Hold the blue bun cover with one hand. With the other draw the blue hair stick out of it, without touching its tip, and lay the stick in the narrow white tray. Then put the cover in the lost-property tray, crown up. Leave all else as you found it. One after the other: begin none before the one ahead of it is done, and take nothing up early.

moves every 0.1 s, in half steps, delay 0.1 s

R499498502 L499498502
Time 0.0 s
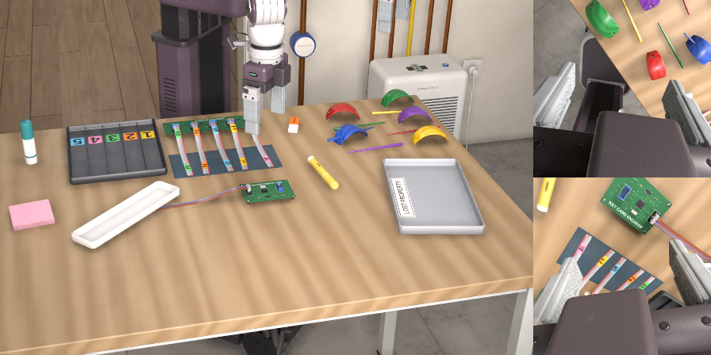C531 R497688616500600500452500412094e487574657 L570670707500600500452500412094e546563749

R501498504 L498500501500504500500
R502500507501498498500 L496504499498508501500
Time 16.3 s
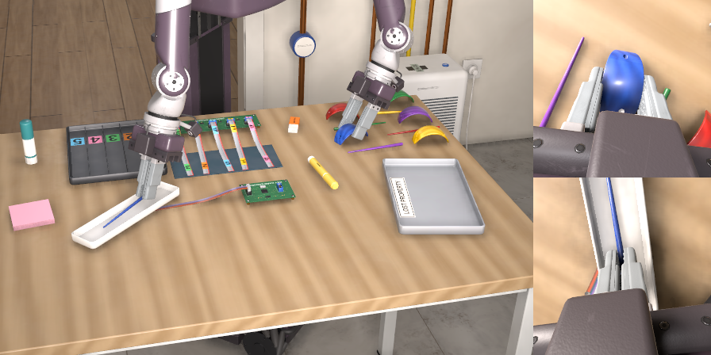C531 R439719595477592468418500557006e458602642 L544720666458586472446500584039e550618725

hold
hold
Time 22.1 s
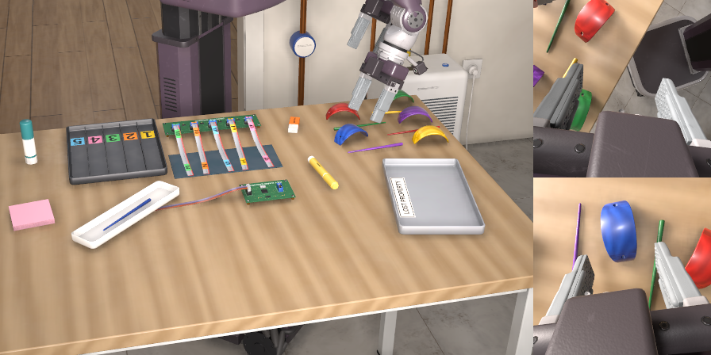C531 R551712671461588474444500583061e546597694 L555692718458586473446500584078e560578753

R468528481
R479526488
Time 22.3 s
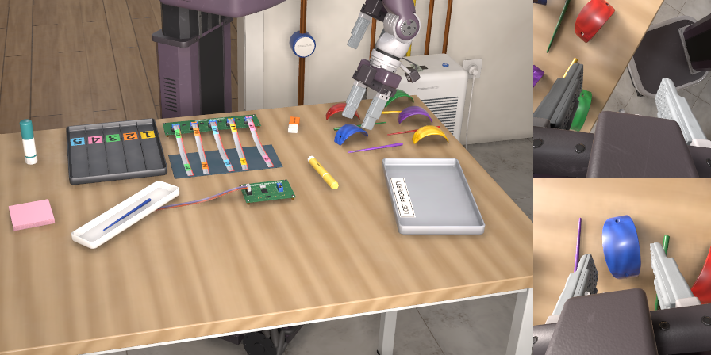C531 R547715668461588474445500584058e546599691 L555692718458586473446500584078e560578754

R483524493
R489516495
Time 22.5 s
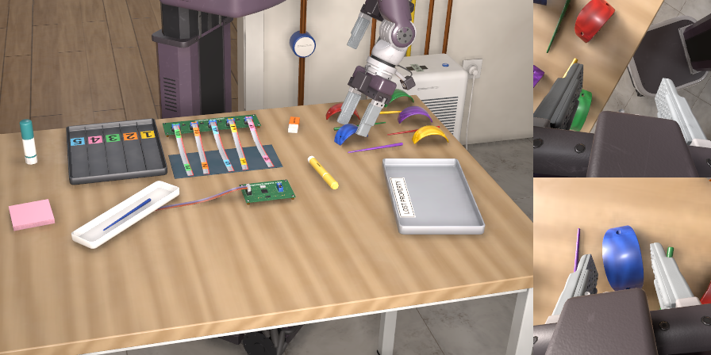C531 R545718666460588474445500584058e546602689 L555692718458586473446500584078e560578754

R494508498
R498502501501500498497
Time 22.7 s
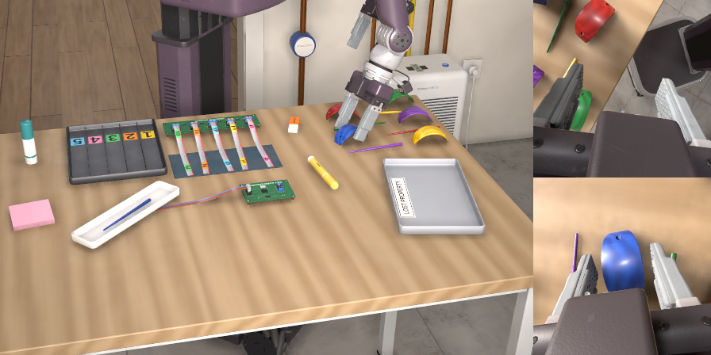C531 R544720666460588474445500584058e546603689 L555692718458586473446500584078e560578754

R499498502501500498497
R499498502500500500477
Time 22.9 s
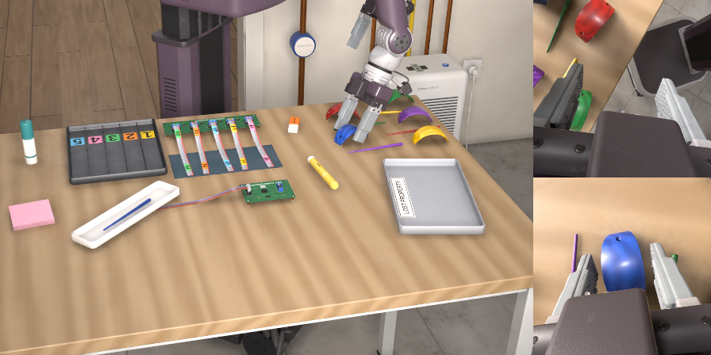C531 R544721666460588474445500584055e546604688 L555692718458586473446500584078e560578754

hold
hold
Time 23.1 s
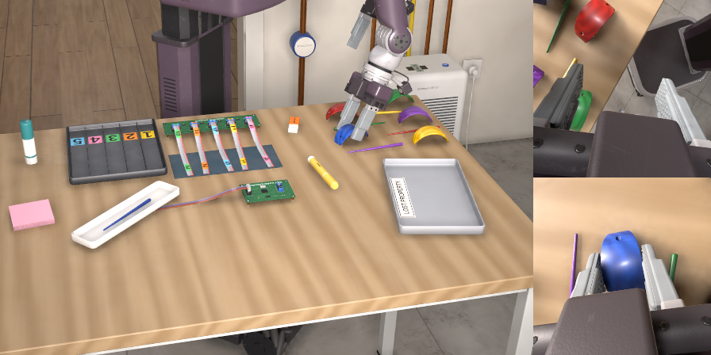C531 R544720666461588475445500584039e546604688 L555692718458586473446500584078e560578753

R498498499
hold
R498498501500500500490
hold
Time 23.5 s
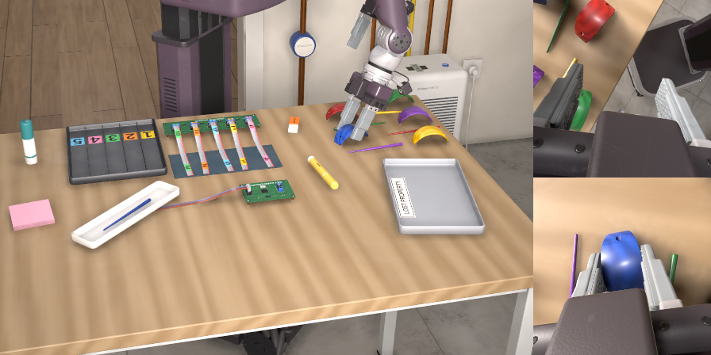C531 R544720666460588475445500584039e546604688 L555692718458586473446500584078e560578753

R499498502
hold
R500490500
R501476498
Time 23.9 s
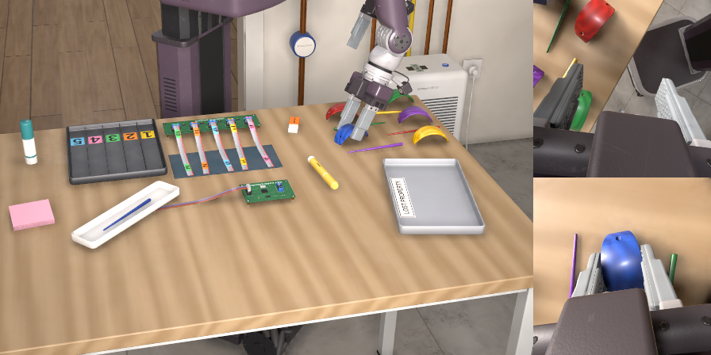C531 R544720666460588475445499584039e546604688 L555692718458586473446500584078e560578754

R501458496
R503442490
